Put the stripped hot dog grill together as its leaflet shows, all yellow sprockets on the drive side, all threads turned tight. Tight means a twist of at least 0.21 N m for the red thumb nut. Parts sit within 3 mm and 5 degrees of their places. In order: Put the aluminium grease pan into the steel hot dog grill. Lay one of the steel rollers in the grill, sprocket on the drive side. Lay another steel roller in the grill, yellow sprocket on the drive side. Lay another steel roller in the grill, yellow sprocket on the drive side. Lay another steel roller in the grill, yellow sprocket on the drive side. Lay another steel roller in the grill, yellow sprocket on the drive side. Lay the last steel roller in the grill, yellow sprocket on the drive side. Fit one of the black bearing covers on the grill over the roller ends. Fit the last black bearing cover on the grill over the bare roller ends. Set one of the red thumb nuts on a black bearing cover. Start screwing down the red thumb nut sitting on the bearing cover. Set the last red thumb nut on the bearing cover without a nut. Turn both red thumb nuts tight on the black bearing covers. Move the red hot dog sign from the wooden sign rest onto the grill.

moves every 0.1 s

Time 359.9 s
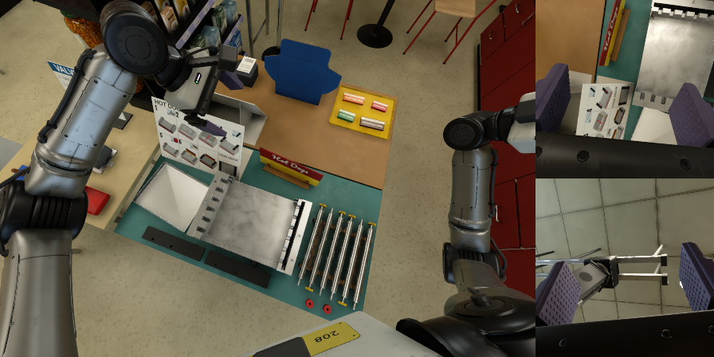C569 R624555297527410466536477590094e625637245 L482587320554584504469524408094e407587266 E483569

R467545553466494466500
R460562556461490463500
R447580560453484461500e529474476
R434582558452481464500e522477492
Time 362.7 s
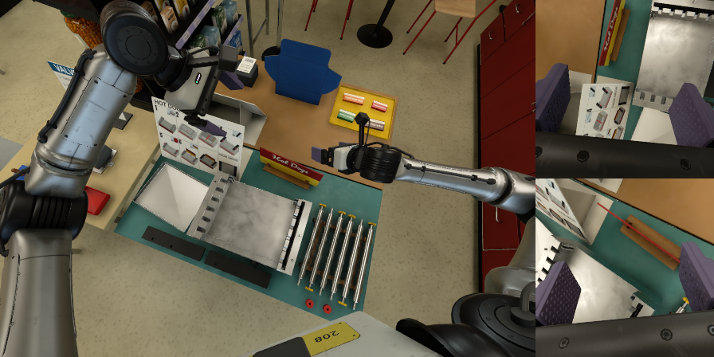C569 R548641326459570559591526532094e643596272 L482587320554584504469524408094e407587266 E483569

R518505494498504488500e502491502
R517504495499504489500e502492502
R516502496499504490500e502493501
R514501496499504492500e501493501
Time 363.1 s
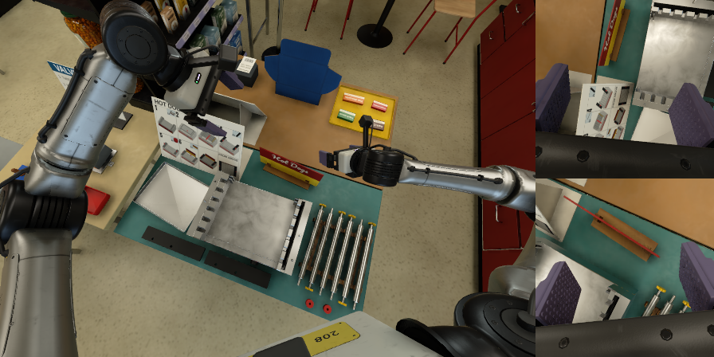C569 R555643324474576559596512526094e644592272 L482587320554584504469524408094e407587266 E483569

R513501496500503493500e500494501
R512501497500503493500e501495501
R510501497500503494500
R508500498500502495500
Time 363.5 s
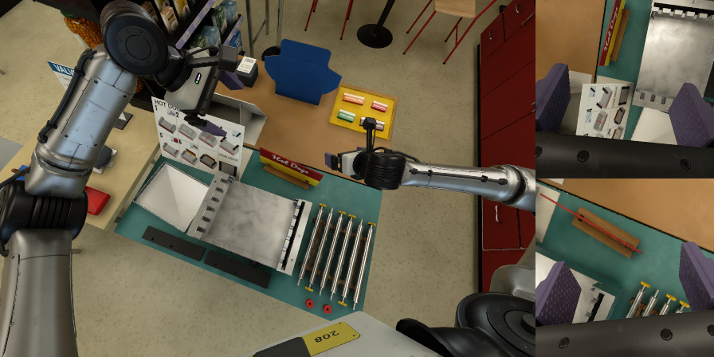C569 R560643323484578560598503522094e644590272 L482587320554584504469524408094e407587266 E483569

R506500498500501496500
R504500498500501498500
R502500499500501499500
hold
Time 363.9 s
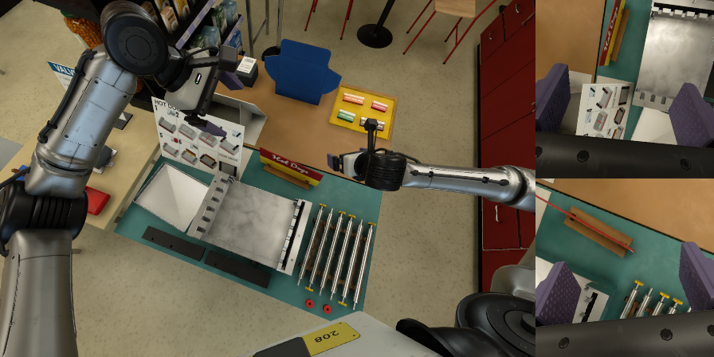C569 R562643322487579561598500520094e644590272 L482587320554584504469524408094e407587266 E483569

hold
R500500500 L500500500512519501500
L500500500524537502500
L500500500529545502500
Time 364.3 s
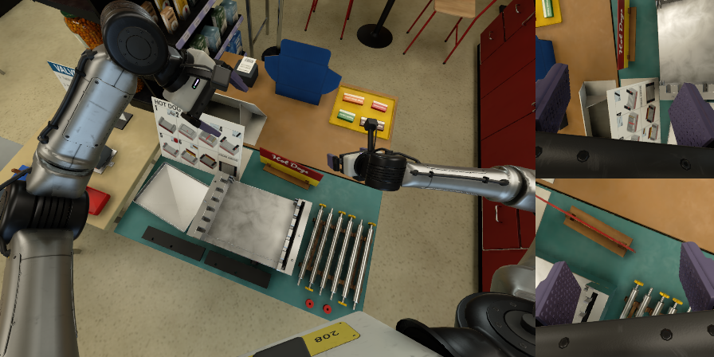C569 R562643322487579561598500520094e644590272 L482587320554584504447538425094e407588266 E483569

L500500500529546502500
L500500500529546502500
L500500500530546502500
L500500500530545502500
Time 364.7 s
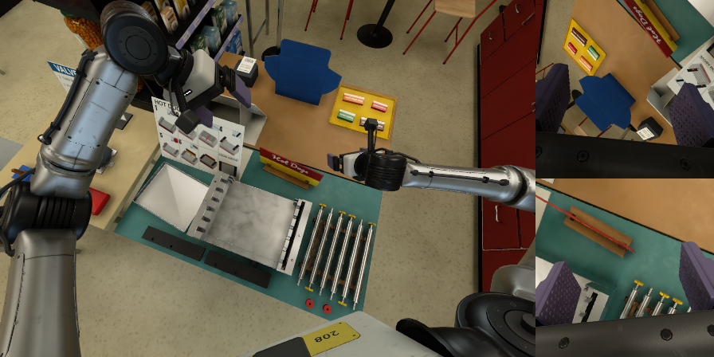C569 R562643322487579561598500520094e644590272 L482587320554584504416554505094e408589266 E483569

L500500500530545502500
L500500500529546503500
L498503500528544503460
L488516498523530506460
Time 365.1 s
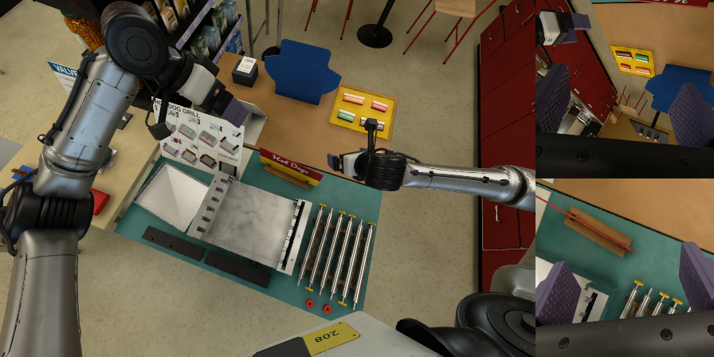C569 R562643323487579561598500520094e644590272 L481588319553584505439534572094e408589266 E483569

L476531495519514508460
L471539494517507509500
L470540494516505509500
L471539494515505509460
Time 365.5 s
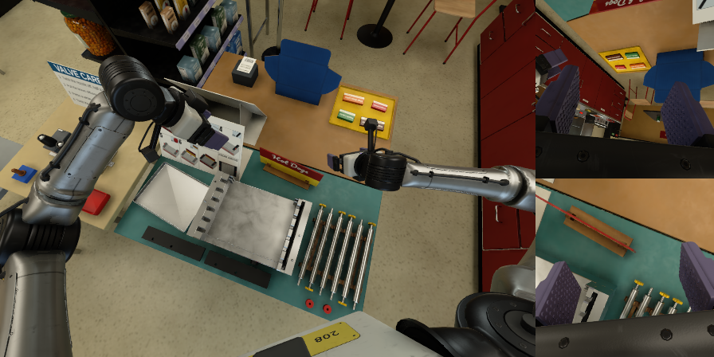C569 R562643322487579561598500520094e644590272 L469604317543588521445507583073e398597256 E483569

L470539494515505509460
L470539494516506509460
L470538494516505509464
L471538494516505509500
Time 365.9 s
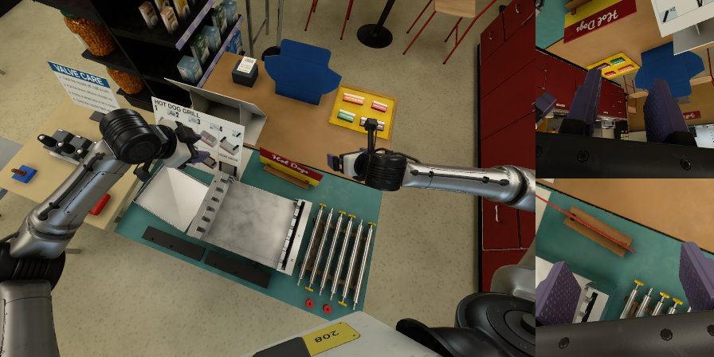C569 R562643322487579561598500520094e644590272 L457621314534586538453480586037e388604242 E483569

L471538494515505510500e480510464
L471538494513506511500
L470539494510506513500
L469540493506505515500
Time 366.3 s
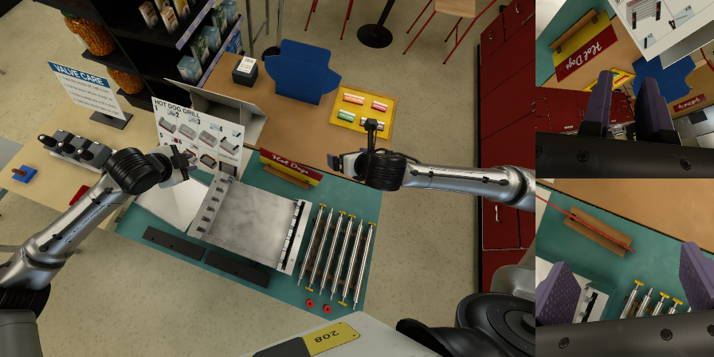C569 R562643322487579561598500520094e644590272 L446635312525583550464460584024e381608228 E483569

L469540492504505517500
L468539492503505518500
L469540492503505519500
L469540492503505519500
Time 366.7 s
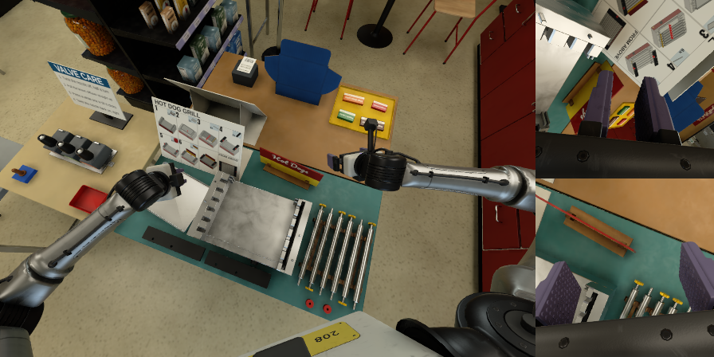C569 R562643322487579561598500520094e644590272 L432652309507585553483449584024e379610220 E483569

L469540492502505518500
L468539492502504518500
L469538492503504518500
L469539492502505518500
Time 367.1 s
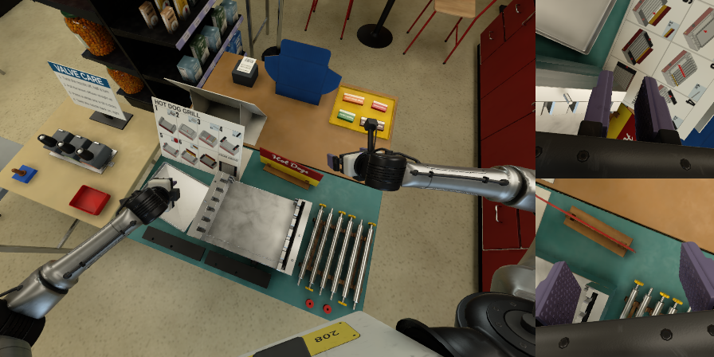C569 R562643322487579561598500520094e644590272 L419669305488582556503444583024e378613214 E483569

L469539492500505518500
L469540491495505517500
L469541490491505515500
L469541490489505514500
